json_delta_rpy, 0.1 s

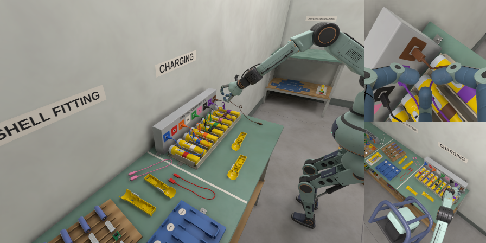R 687 216 139, 70 -11 -70, -71 -13 -69, 19, tips 0 -17 133, 15 9 132, -15 9 132. Base. Camera 207 1292 679, 52 -67 -53, -80 -59 -4

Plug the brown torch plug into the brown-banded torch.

{"arm": {"position": {"x": -17.9, "y": -1.2, "z": 7.8}, "rotation": {"roll": -0.3, "pitch": 2.7, "yaw": -3.6}}}
